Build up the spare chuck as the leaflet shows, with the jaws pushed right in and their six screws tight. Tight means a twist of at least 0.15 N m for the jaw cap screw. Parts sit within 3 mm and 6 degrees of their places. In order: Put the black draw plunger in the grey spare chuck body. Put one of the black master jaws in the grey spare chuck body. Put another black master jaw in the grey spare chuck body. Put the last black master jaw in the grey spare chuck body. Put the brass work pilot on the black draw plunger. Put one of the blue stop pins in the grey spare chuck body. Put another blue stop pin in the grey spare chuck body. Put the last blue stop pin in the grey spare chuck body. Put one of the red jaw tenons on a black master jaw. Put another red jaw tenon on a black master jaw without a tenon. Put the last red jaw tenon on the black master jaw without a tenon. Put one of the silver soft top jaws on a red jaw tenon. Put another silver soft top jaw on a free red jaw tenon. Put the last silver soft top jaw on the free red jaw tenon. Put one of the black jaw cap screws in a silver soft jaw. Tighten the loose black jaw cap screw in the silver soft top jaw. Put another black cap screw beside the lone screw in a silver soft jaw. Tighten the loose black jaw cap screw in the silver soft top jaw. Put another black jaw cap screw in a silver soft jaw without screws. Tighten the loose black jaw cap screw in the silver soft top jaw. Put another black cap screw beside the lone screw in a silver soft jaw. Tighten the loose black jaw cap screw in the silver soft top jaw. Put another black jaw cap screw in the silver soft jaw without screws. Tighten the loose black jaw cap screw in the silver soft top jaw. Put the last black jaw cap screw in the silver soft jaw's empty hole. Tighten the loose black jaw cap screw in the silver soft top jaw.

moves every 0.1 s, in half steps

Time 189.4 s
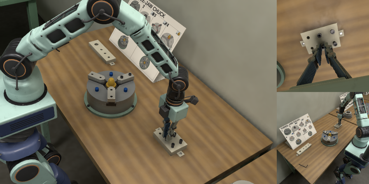C542 R551748472500600501555501416011e488617477

hold
hold
R500474500
R498442501500492500500
R491410507500462500500
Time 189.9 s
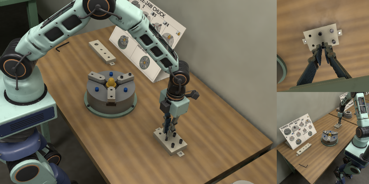C542 R551740472500600501560500420010e485614477

R483396515500432500500
R466396533501412502500
R448404550501398502500
R434424562499394502500
R426444569499394502500
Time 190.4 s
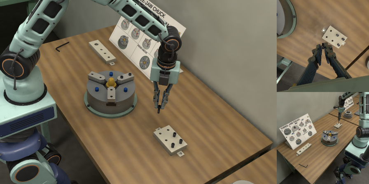C542 R538715484500600500600500495010e467598475

R424464569501394502500
R423474572501392502500
R423486572501394502500
R423492574501394502500
R423496572501394502500
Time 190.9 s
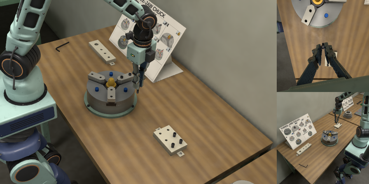C542 R517710503500600500558500582010e451590478

R423500572501394502500
R419504575501394502500
R418504577501394502500
R418508577501394502500
R416514580501396502500
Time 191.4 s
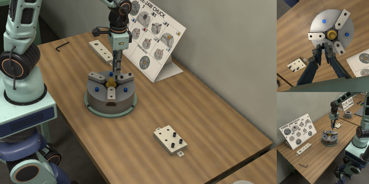C542 R495711523500600499462501593010e441587483

R423522574501410502500e510502497
R429526566502422501500e538510479
R448534550503438503500e559516475
R466540533502454501500e568522483
R483532519502472501500e553520489
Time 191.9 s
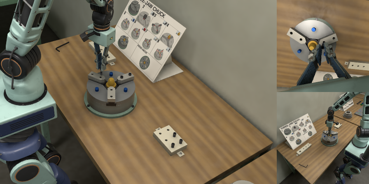C542 R481720537499600499416500555010e451590480

R493516506
hold
hold
hold
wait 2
R502498499
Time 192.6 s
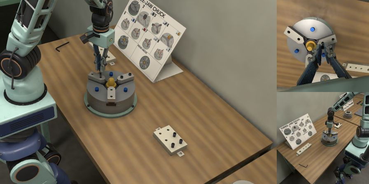C542 R480721537499600500415499553010e454591479

hold
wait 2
R500502500
R499506498e512506497
R499510498e517508493
R500510500e517508495
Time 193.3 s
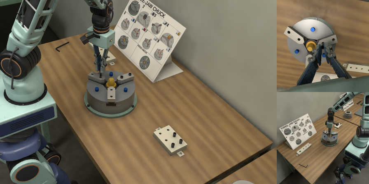C542 R481722537499600500415499553010e455592478

R501508502e517508495
R500508500e517510495
R500510500e517510495
R500510500e517510495
R500510500e519510495
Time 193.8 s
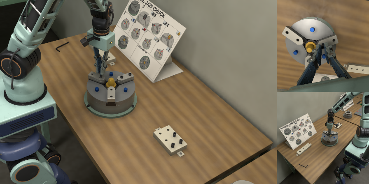C542 R480725537499600500415499553010e460594477

R500510500e517510495
R500510500e517510495
R500510500e517510495
R500510500e514508498
R500510500e511508501
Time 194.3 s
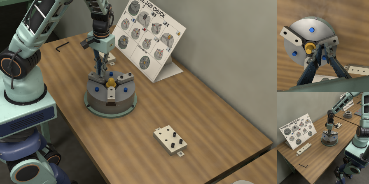C542 R481727537499600500415499553010e465597476

R500510500e507506504
R500508500e505504505
R500506500e503502503
Re502502501
hold
hold
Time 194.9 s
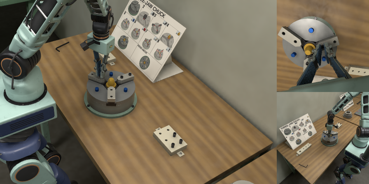C542 R480729537499600499415500553010e466598476

R502502499500534500500
R502500499500568500500
R502500499500594500500
R502500499500610500500
R502500499498618501500
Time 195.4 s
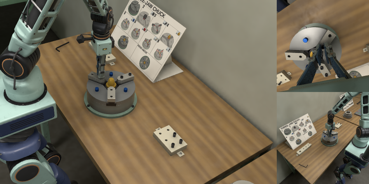C542 R480729537499600500475499597010e460594481

R502500499498620501500
R502500499498620499500
R502500499499620498500
R502500499500620500500
R502500499500620500500
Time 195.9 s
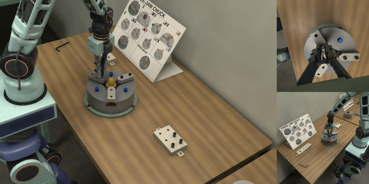C542 R480729537499600501576500565010e453591489

R502500499498620501500
R502500499498618501500
R501500498500620500500
R501500498500618500500
R501500498498620501500
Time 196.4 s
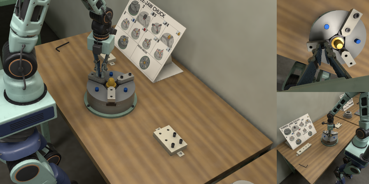C542 R481729537499600501591501460010e448590494

R502500499498618501500
R501500498500618500500
R501500498500618500500
R501500498500618500500
R501500498500618500500
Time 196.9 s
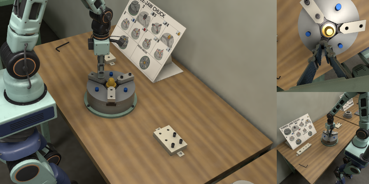C542 R481729537500600500504500400010e444589498

R501500498500620500500
R501500498500618500500
R501500498500618500500e493500506
R501500498500618500500
R501500498500618500500
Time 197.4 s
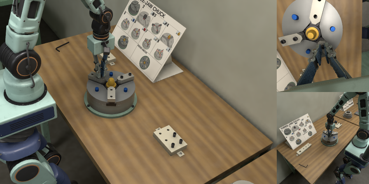C542 R481729537500600500412500452010e442589501

R501500498500618500500
R501500498500618500500
R501500498498618501500
R502500499498620501500
R501500498500612500500
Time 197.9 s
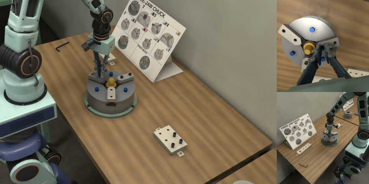C542 R481729537499600500418499557010e439590504

R501500498499586498500e477502523
R501500498498556501514e466506541
R502500499498532501509e470506535
hold
hold
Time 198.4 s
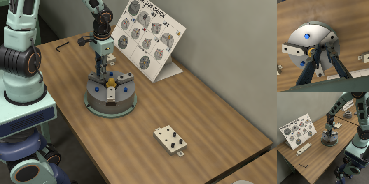C542 R481729537499600500445499583020e433591511

R500500500499498498500
R498500501499476498500e493500506
R498500501500444500500
R500502500500414500500
R502500499500394500500
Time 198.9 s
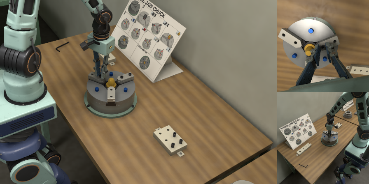C542 R481729537499600500412500548020e434590510

R500500500500384500500
R500500500500382500500
R502500499500382500500
R502500499500380500500
R500500500500382500500
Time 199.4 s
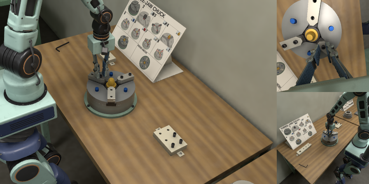C542 R481729537500600500418500442020e437590506

R500500500500382500500
R501500502500380500500
R501500502500380500500
R500498500500382500500
R500500500500382500500
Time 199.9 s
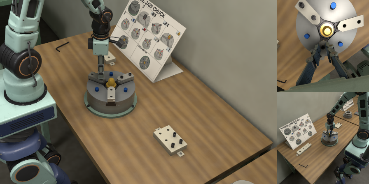C542 R481729537500600500515500401020e440589502

R500500500500380500500
R498500501498380501500
R498500501500380500500
R500500500500380500500
R500500500500380500500
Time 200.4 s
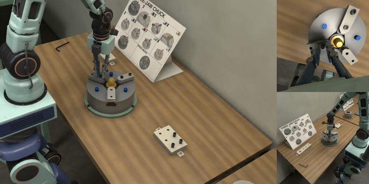C542 R481729537500600501596500471020e443589499

R500500500500382500500
R500500500500382500500
R500500500500380500500
R498500501500380500500
R498500501500380500500
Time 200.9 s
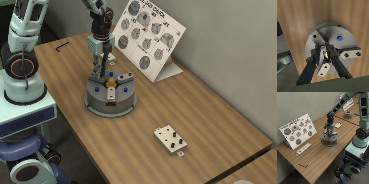C542 R481729537499600500567501574020e446590496

R499500498500382500500
R500500500500382500500
R500500500500380500500
R500500500500382500500
R499500498500404500500
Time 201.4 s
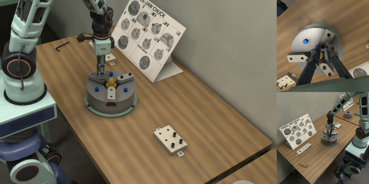C542 R481729537499600499465500594020e450591492

R500502500500434500480
R500502500500462500500
hold
hold
hold
hold
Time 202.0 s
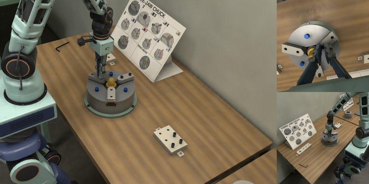C542 R480729537499600499444500583010e452591491

R500500500500534500500
R502500499500570500500
R502500499500594500500
R500500500500608500500
R500500500500616500500
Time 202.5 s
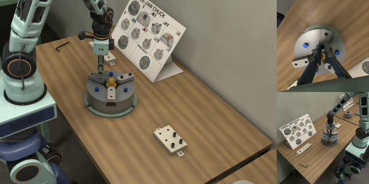C542 R481729537498600500506500600010e449590493

R502500499500620500500
R502500499500620500500
R502500499499618498500
R502500499500618500500
R502500499500620500500
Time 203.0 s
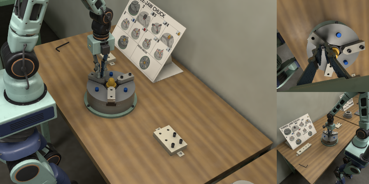C542 R481729537499600501592500538010e445590497

R502500499498620501500
R502500499498618501500
R502500499500618500500
R502500499500618500500
R502500499500618500500
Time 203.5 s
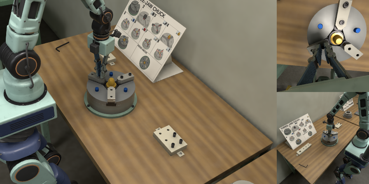C542 R481729537499600500575501433010e442589500

R502500499500620500500
R502500499500620500500
R502500499500618500500
R502500499499618498500
R502500499499620498500
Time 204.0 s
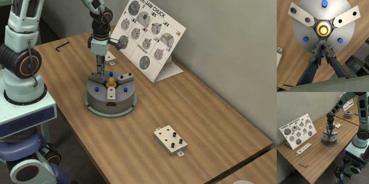C542 R481729537500600500473500404010e439590504

R501500498500620500500
R501500498500620500500
R502500499500620500500
R502500499500620500500
R502500499500620500500
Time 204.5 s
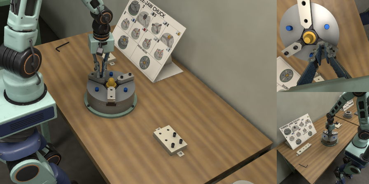C542 R481729537499600500402499483010e436590508

R502500499499620498500
R502500499498618499500
R502500499500612500500
R502500499500588500500
R502500499500558500514e484504517
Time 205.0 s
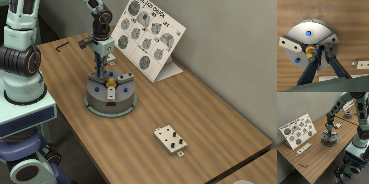C542 R481729537499600500434499575010e433591512

R502500499499530498509
hold
R498500499498500501500
R498500499498494501500
R500500500500468500500
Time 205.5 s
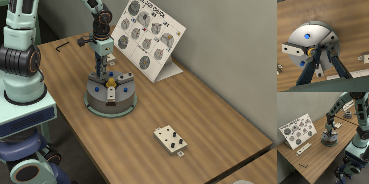C542 R481729537499600499443500582020e431591513

R500500500500434500500
R500500500500406500500
R500500500500390500500
R500500500500382500500
R502500499500382500500
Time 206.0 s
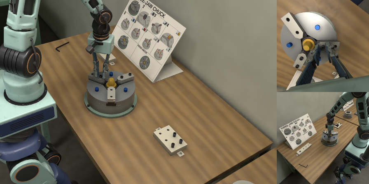C542 R481729537500600499400500510020e434590509

R502500499500382500500
R500500500500380500500
R500500500500380500500
R500500500500382500500
R500500500498382501500
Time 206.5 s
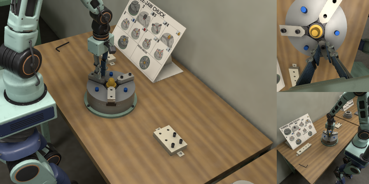C542 R481729537500600500447500415020e438590505

R501500502498380501500
R501500502500380500500
R500500500501380502500
R500500500500382500500
R501500502500382500500
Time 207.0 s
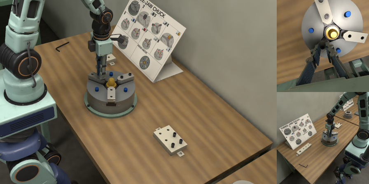C542 R481729537500600500553500415020e441590502

R498500501500380500500
R500500500500382500500
R500500500500380500500
R500500500500380500500
R498500499500382500500
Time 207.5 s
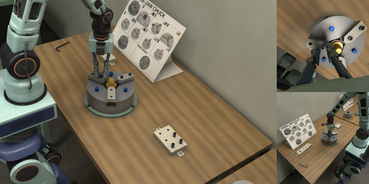C542 R481729537499600501599500511020e444590498

R498500499500382500500
R500500500500382500500
R500500500500382500500
R500500500500380500500
R500500500500380500500
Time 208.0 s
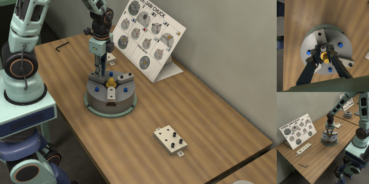C542 R481729537499600500534500594020e448590495

R500500500500382500500
R500500500500388500500
R500500500500410500500
R500500500500440500480
R499500498500470500500
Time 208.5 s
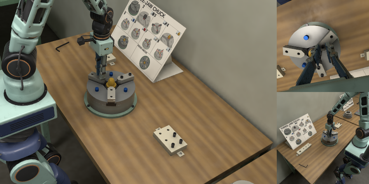C542 R481729537499600499448500585017e451591492

hold
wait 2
R500500500500500500500
hold
hold
R500500500500534500500
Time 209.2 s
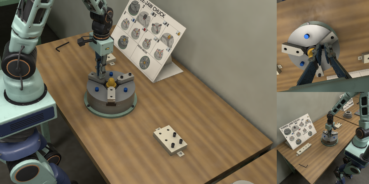C542 R481729537499600499444500583010e451591491

R500500500500570500500
R500500500500594500500
R500500500500608500500
R500500500500616500500
R500500500500618500500
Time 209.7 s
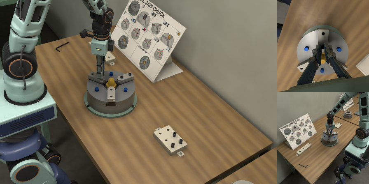C542 R481729537499600500528500596010e448590495

R500500500500620500500
R500500500500618500500
R502500499500620500500
R502500499500620500500
R502500499500618500500
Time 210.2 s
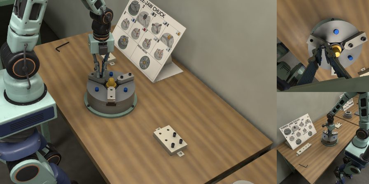C542 R481729537499600501599501517010e444590498

R502500499500620500500
R502500499500620500500
R502500499500618500500
R502500499500620500500
R502500499500620500500
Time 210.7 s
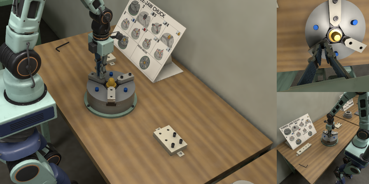C542 R481729537500600500557500418010e441590501

R502500499500618500500
R502500499500620500500
R502500499500620500500
R502500499500618500500
R502500499500620500500
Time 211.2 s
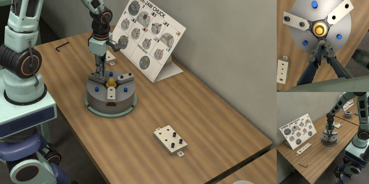C542 R481730537500600500452500412010e438590505

R501500498500620500500
R501500498500618500500
R501500498499620498500
R501500498499618498500
R501500498500618500500
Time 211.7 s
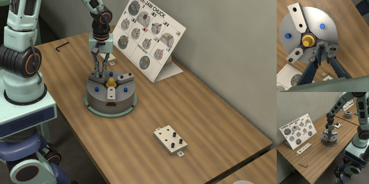C542 R481730537500600500400500505010e435590509

R501500498500620500500
R502500499498612501500
R502500499498588501500e480506526
R501500498499558498515e477506527
R501500498499530498509
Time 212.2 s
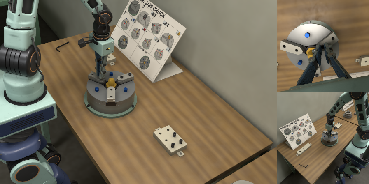C542 R481730537499600500441499581011e431591514

hold
hold
R499502502500494500500
R498500501500466500500
R500500500500434500500
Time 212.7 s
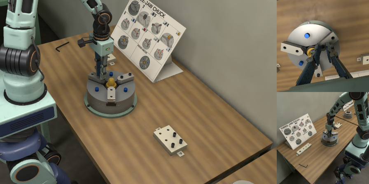C542 R481730537499600500436500577020e431591515

R499500498500406500500
R500500500500390500500
R500500500500382500500
R502500499500380500500
R500500500500382500500
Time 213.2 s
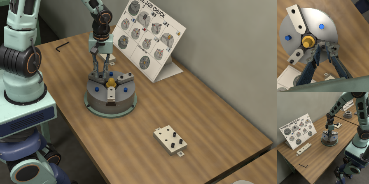C542 R481730537500600499401500488020e435590510

R500500500500382500500
R500500500500382500500
R500500500500382500500
R501500502500382500500
R501500502500380500500
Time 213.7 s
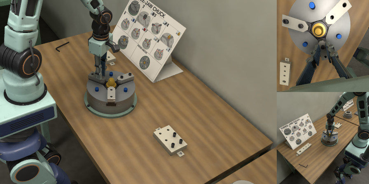C542 R481730537500600500467500406020e438590506

R501500502500380500500
R500500500500382500500
R500500500500382500500
R500500500500382500500
R500500500500382500500
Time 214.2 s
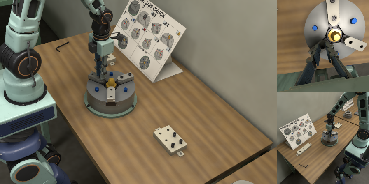C542 R481730537500600501571500429020e441589502

R500500500500382500500
R500500500500380500500
R500500500500382500500
R498500501500380500500
R498500501500380500500
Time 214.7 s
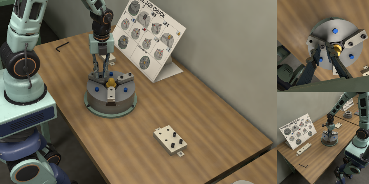C542 R481730537499600501595501532020e445590498

R500500500500380500500
R499500498500384500500
R499500498500380500500
R499500498500382500500
R500500500500382500500
